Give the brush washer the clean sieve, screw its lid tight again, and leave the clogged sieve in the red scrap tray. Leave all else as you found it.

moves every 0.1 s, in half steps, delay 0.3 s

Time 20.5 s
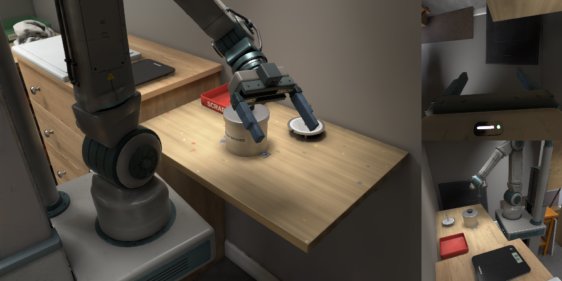C531 R528583390535550421588512546110e455497396

hold
B498500496
B492500485
B483500469
B474501452
R498500496 B467502440
B463502431
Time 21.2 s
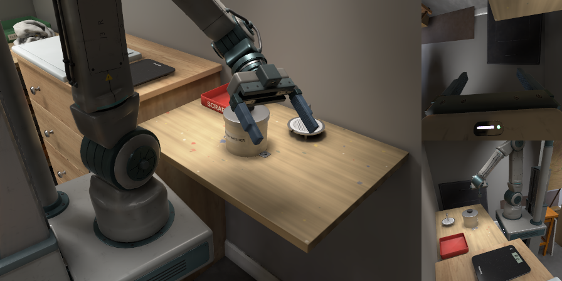C531 R527583387533550420589513544110e454497396

B460503427
B458503425
B459503426
B462503432
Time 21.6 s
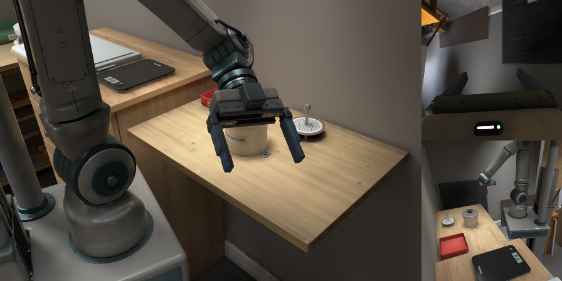C531 R513583365518550415595512528110e444497387

B467502440
B473502452
B480501466
B488501480
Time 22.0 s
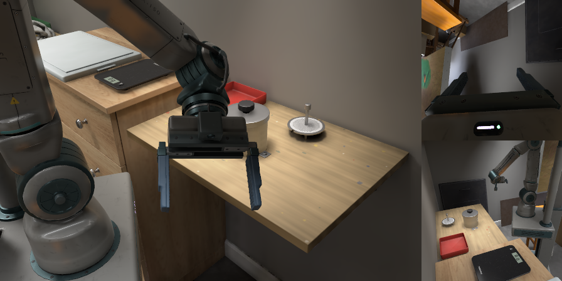C531 R491583343500550413599512507110e428497379

hold
R503500502
hold
hold
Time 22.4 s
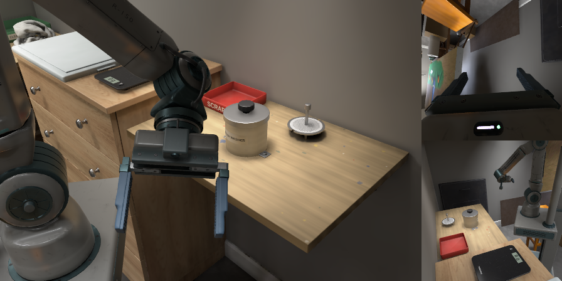C531 R480583335492550414599512498110e419497375

hold
R511506521508516472460
R525514544517532442460
R535518561527544422460
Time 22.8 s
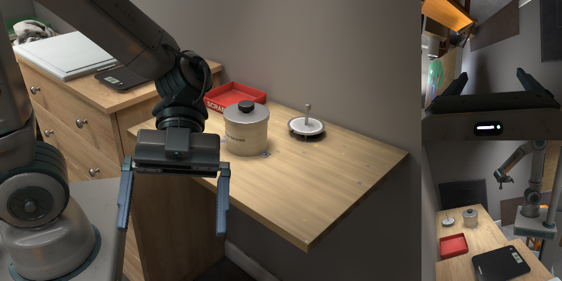C531 R481583335492550414599512499110e420497376

R540520569537548417500
R543518576546550418500
R545516579556552421500
R545512584561554427500
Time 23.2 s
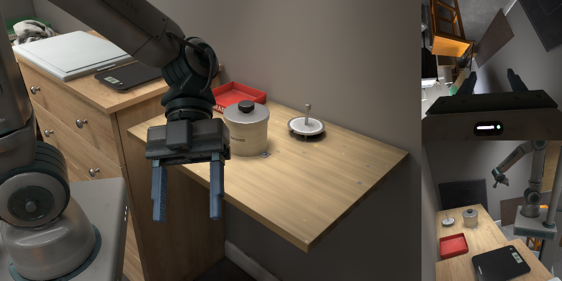C531 R488586347499567426589467469058e418497375

R544508586565556432500
R543506590569560442500
R543504595574564449500
R540502600575568459500
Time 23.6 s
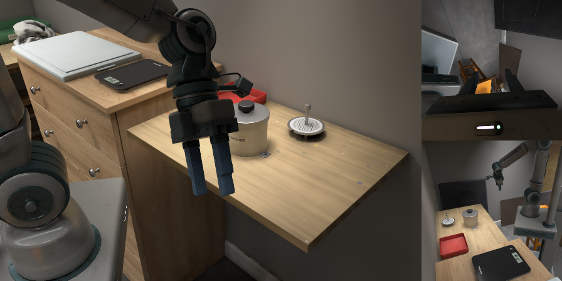C531 R496589362515586451551451429058e413497374

R537500603574572468500
R536500609572578479500
R534502613569582486500
R527502616562588498500
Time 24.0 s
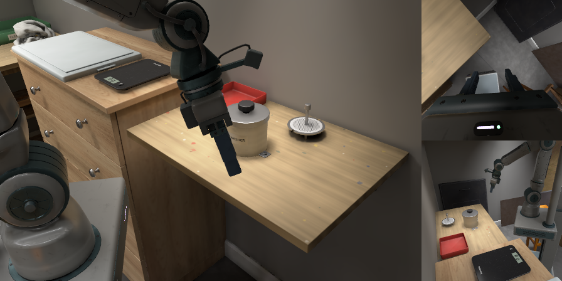C531 R504589382532594487497488401058e408498372

R522502617553590509500
R517502609538588519500
R512504599521584527500
R506504593509584531500
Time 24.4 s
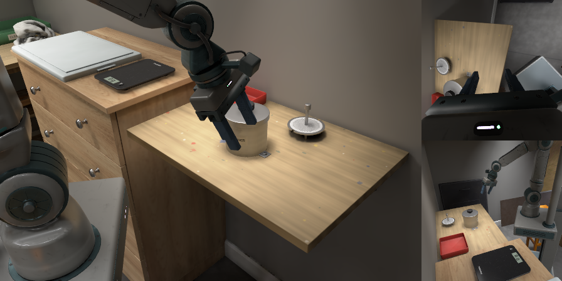C531 R511589405539592509441532426058e412497375

R501502597502586534500
R497500604500590535500
R494496612502592532500
R494494609506586525500
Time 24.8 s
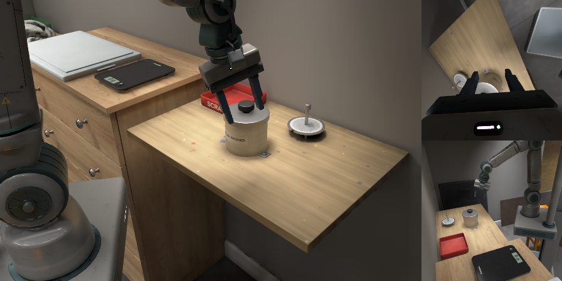C531 R513589426524597502405524479058e428498382

R493492587509566515500
R495494558509544508500
R498496527506522501500
hold
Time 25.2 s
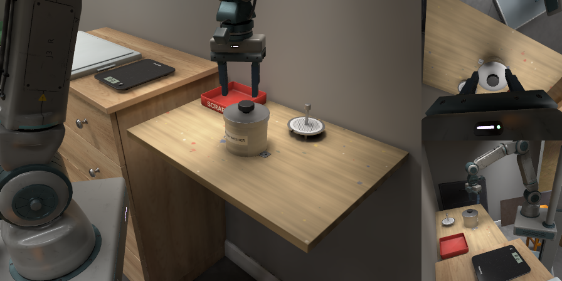C531 R513588448502600497408503539058e448503394

hold
hold
hold
R517524511501500498497
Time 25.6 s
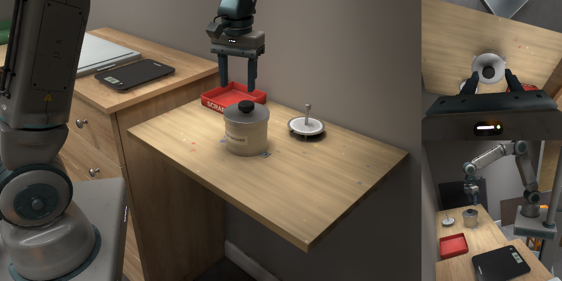C531 R512588454500600500415500552058e450504397

R532550520503500499500
R531566519503500499500
R516560508
R503544499
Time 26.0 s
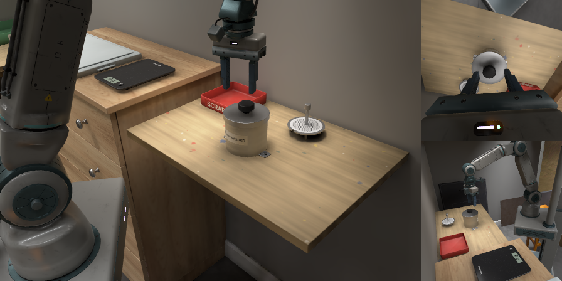C531 R514591455501600501415500552055e451505398

R500530500
R500518500
hold
hold
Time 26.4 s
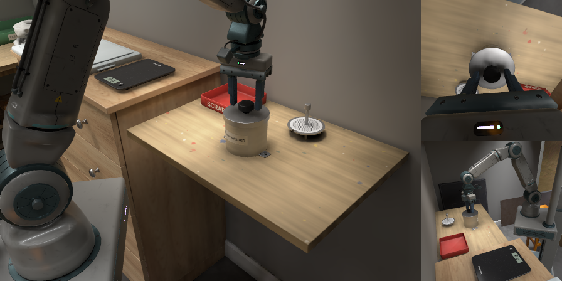C531 R517602457501600502415500552055e458509402

R500498500500500500460
R500498500500500500460
R500498500500500500460
R500500500500500500490
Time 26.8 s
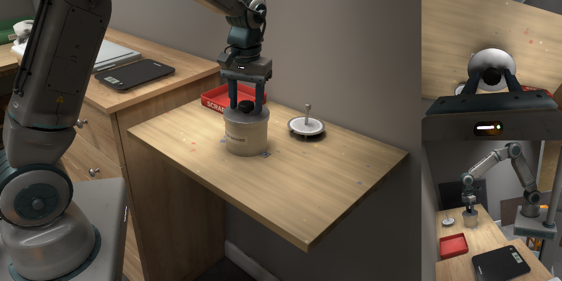C531 R517603457501600502415500552055e458509402

R500500500500492500490
R500500500500454500490
R500498500501414498500
R500498500501392498500
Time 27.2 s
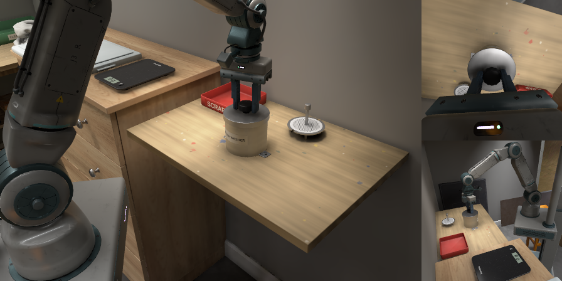C531 R517603457501600502414500552038e458509402

R500498500499388497500
R500498500499388497500
R500498500499390497500e515504479
R497498501502390497500
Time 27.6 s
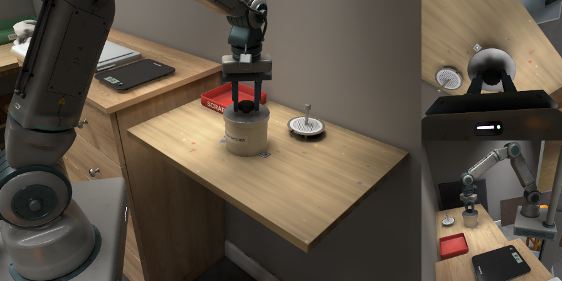C531 R518603457500600502400501494038e460509400

R497498501502390497500
R497498501502388497500
R498498499502388497500
R498498499504390498500
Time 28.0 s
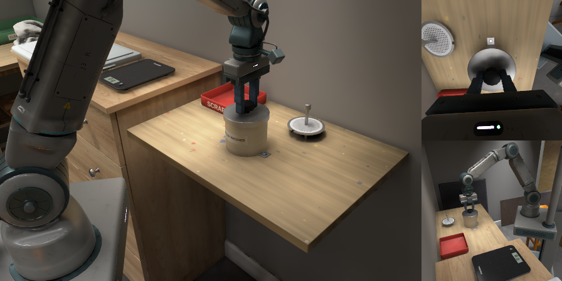C531 R518603457500600501434501424038e464510397

R497498498503390499500
R497498498503388499500e522506471
R497498498503388499500
R497498498503390499500
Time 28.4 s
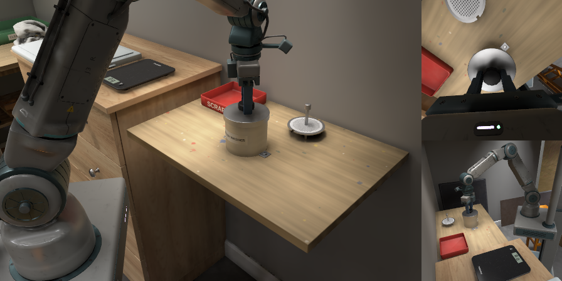C531 R518603457501600501519500402038e468512393

R498498496500390500500
R498498496500390500500
R498496496500390500500e530518471
R499496494498390499500
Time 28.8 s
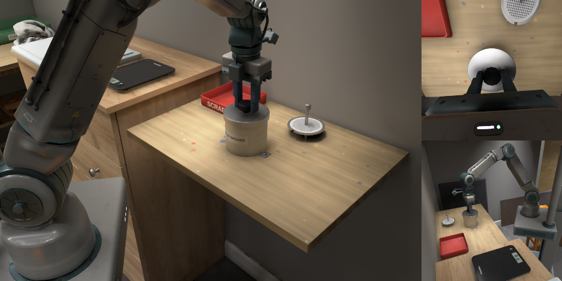C531 R518603457502600502578500437038e471513389

R499496494499390497500
R500496496499390497500
R500496496500390496500e531526472
R500496496500388496500
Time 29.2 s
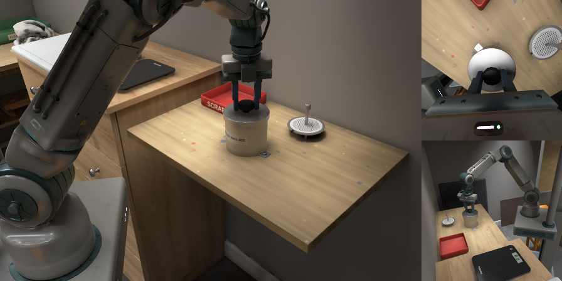C531 R518603457500600502599499512038e477517383

R500496496500388496500
R502496497503390495500
R502496497503390495500e530532474
R501496498503390495500
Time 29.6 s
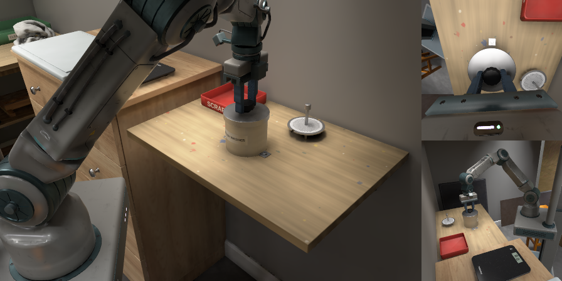C531 R517603457500600501560499580038e484523378

R501496498504390498500
R501496498504390498500
R503496499504390498500e533542481
R503496499503388499500
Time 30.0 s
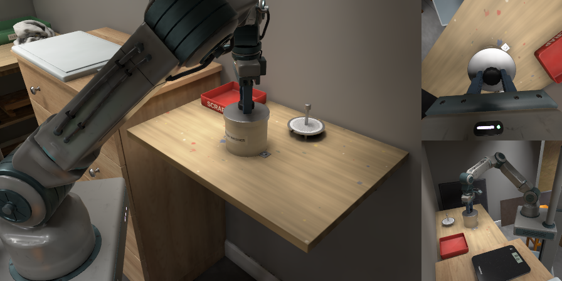C531 R517603457501600500486500599038e491529374

R503496499501396498510
R502496501501434498500
R499498502502474501500
hold
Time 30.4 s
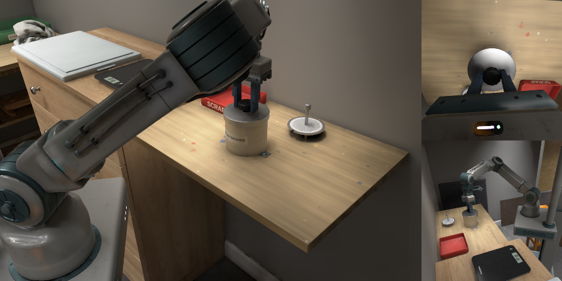C531 R517603457501600501419500559038e497537371

hold
R498500499
hold
hold
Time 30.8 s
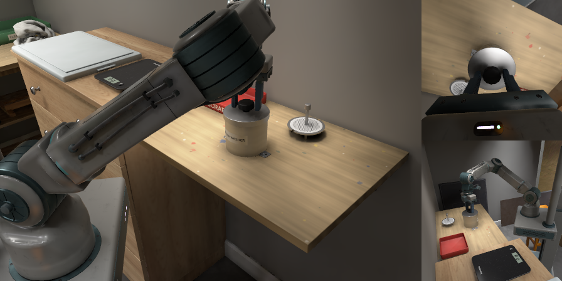C531 R518603457501600502409500541048e499540370

hold
R500500500500544500500e492488502
R500502500499590502500
R500502500499610502500
R502500501501610503500e471462513
R502500501502610501500
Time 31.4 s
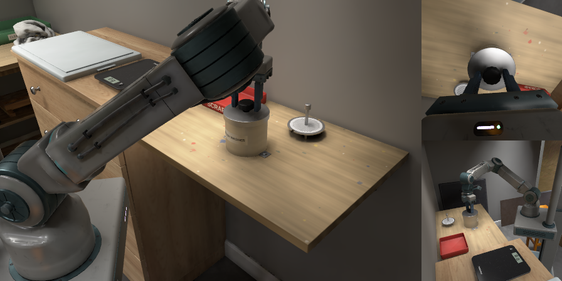C531 R518603457501600502419500559048e498539370

R500500500502610501500
R498500499499610502500e471464517
R501500498499612502500
R503500499501612503500
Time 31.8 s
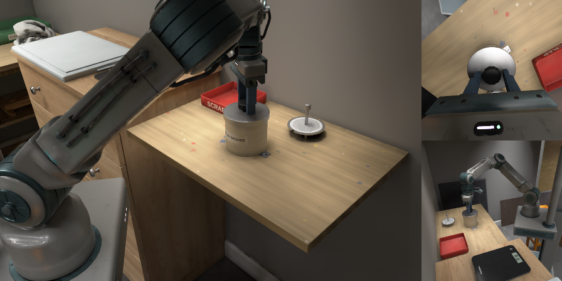C531 R518603457501600502486498599048e492531373

R498498499501610503500
R498498499501610503500e469472521
R500500500499610502500
R500500500499612502500
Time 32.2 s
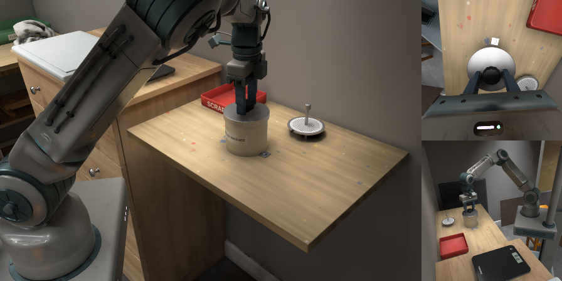C531 R518603457501600502561498579048e485524377

R500498500500610500500
R500498500502610501500e473480521
R500500500501610503500
R500500500501610503500
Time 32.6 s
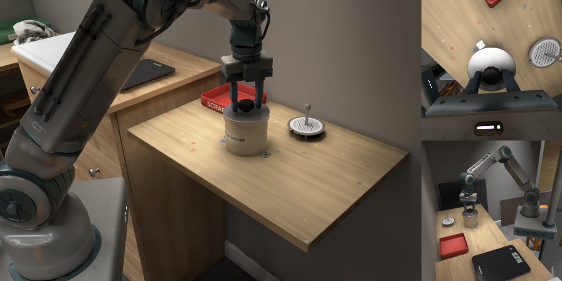C531 R518603457501600501599499511048e479518382

R499500502499610502500
R498500499499610502500
R501500498501612503500
R501498498502612501500e481492516
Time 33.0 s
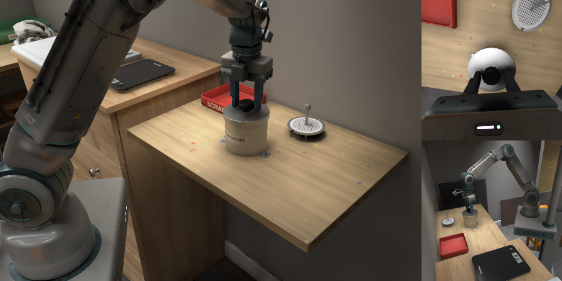C531 R518603457501600502577500437048e473514387

R498498499500610500500
R498500499499610502500
R499500502501610503500
R500500500502610501500
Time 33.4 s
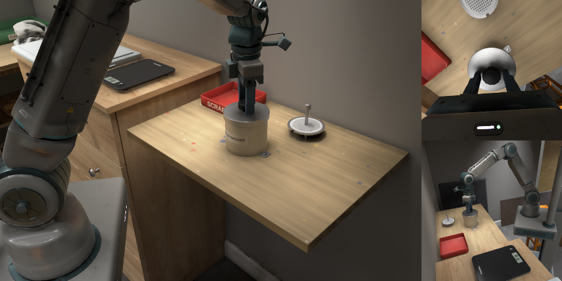C531 R518603457501600502508502400048e468511392

R501500498500610500500
R500500500499610502500e487496513
R500500500501612503500
R501500498502612501500
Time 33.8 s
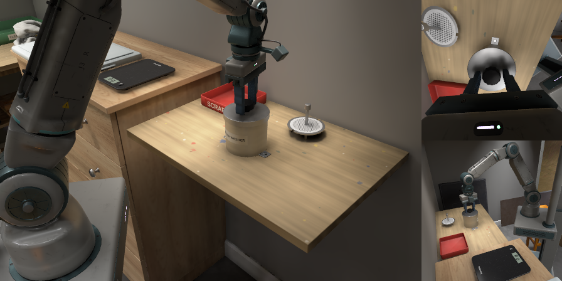C531 R518603457501600502434502425048e464510396

R498498499500610500500
R497500501499610502500
R500500500501604503500
R501500498500566500500
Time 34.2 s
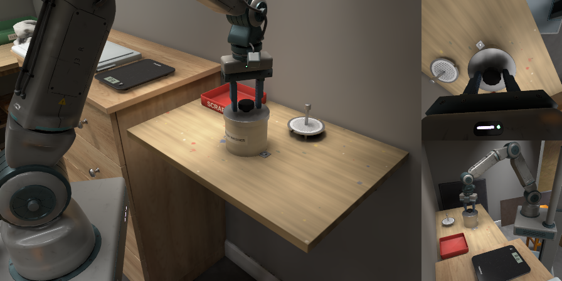C531 R517603457501600502400501505048e460509400

R501498498500526500500
R500500500
R500500500500500500460
R500500500500498500460
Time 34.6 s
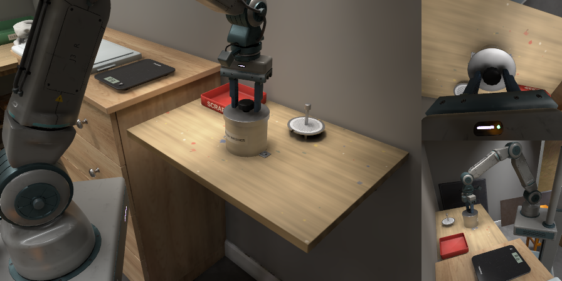C531 R517603457501600502414500551048e458509402

R500500500500498500461
hold
hold
hold
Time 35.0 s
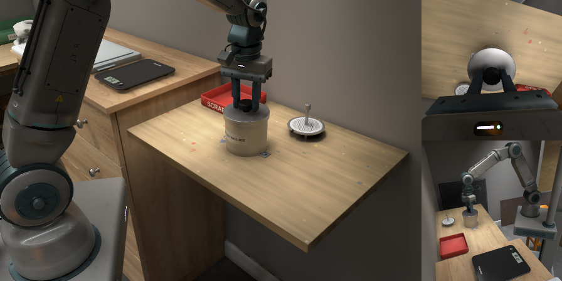C531 R517603457501600502414500552038e458509402

R500500500501456498500
R502500501499412497500e515502483
R502500501499390497500
R501500503499390497500
R501500503500390496500
R501500503500390496500
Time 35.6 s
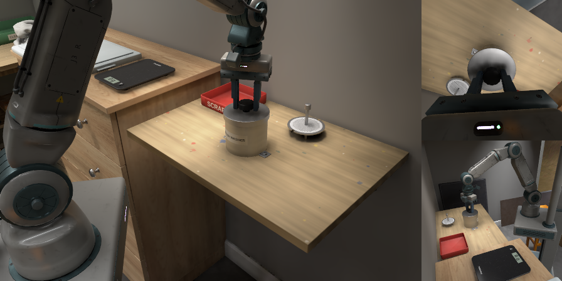C531 R517603457501600502403500524038e459509401

R501500503502388497500
R501500503502388497500
R499500502502390497500
R499500502504390498500e516504474
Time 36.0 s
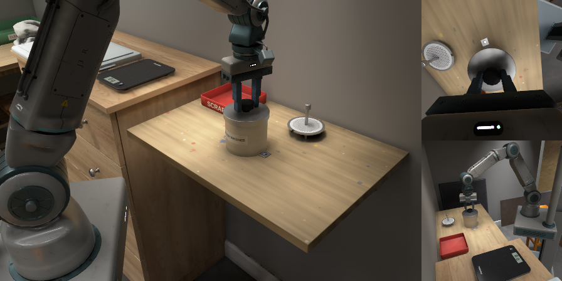C531 R518602457500600501421500439038e464510397

R499500502504390498500
R499500502504388498500
R499500502504388498500
R497500501504390500500
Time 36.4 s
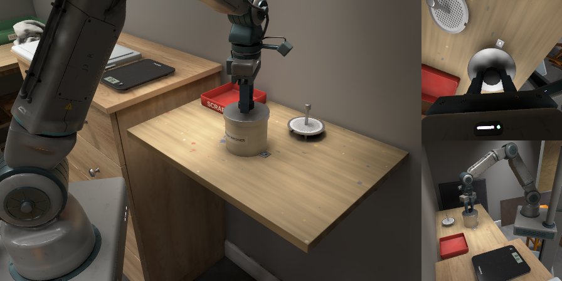C531 R518602457501600500479500402038e466511394

R498500499502390501500e528514470
R498500499502390501500
R498498499502390501500
R501498498500390500500
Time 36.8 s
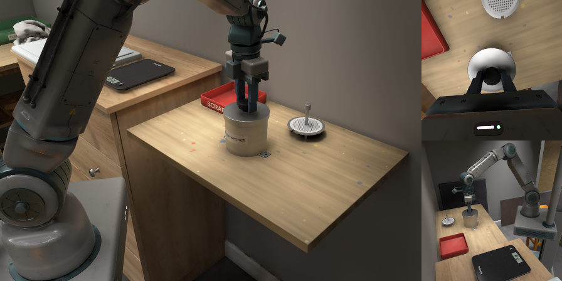C531 R518602457502600501564499423038e471513389

R501498498500390500500
R501498498501390498500e533522473
R501498498501390498500
R501498498501390498500
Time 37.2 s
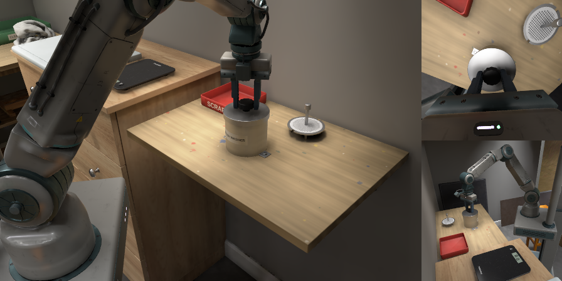C531 R518602457501600501598499482038e475516385

R501498498500390496500
R501498498500388496500e532530475
R503496499502388497500
R503496499502390497500
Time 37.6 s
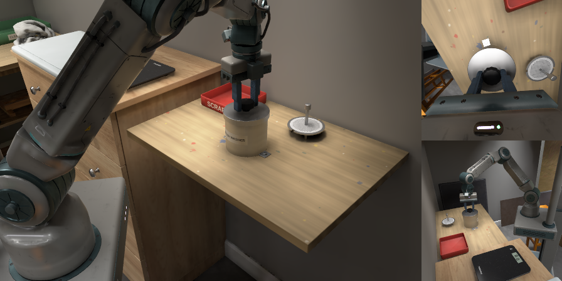C531 R517602457500600501582499558038e482521380

R503496499502390497500
R503496499502390497500e533538478
R502496501504390498500
R502494501504390498500
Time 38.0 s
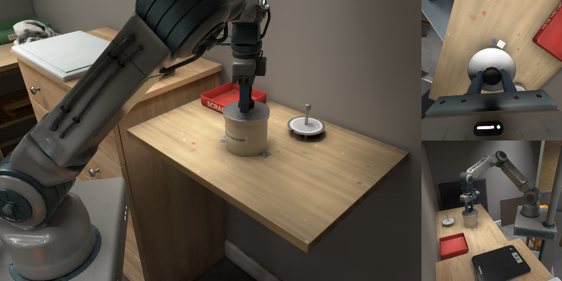C531 R517602457500600500515500599038e489527375

R502494501504390498500
R502494501504396498500e526538488
R502494501503434499500
R501494503503474499500
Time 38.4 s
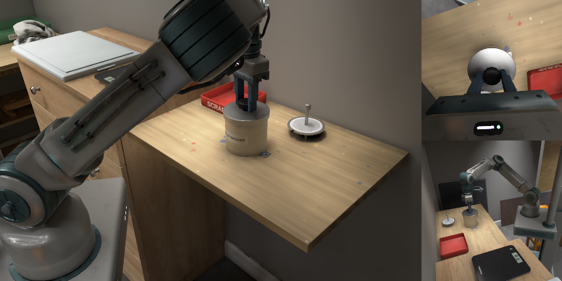C531 R517602457501600500440500580038e495535372

hold
hold
R500486500497500501500
R496472502496506502500
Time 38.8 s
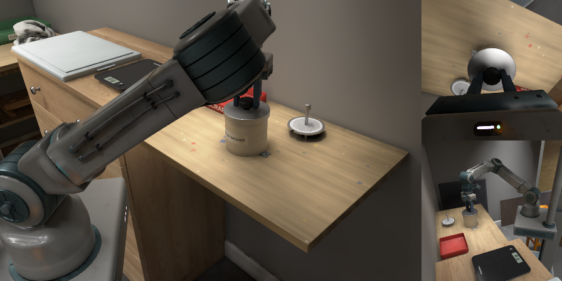C531 R518601457501600502409500541038e499540370

R479460508496528502500
R456458515497554501500
R426470525498572499500e460446520
R406488531500582500500
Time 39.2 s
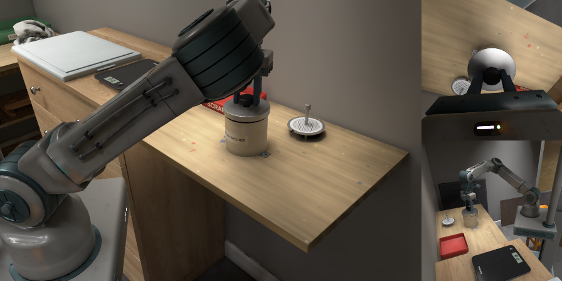C531 R518599457500600501409500542038e498539371

R399504534500588500500
R399516534499594502500
R414532529499598502500
R435550521500600500500
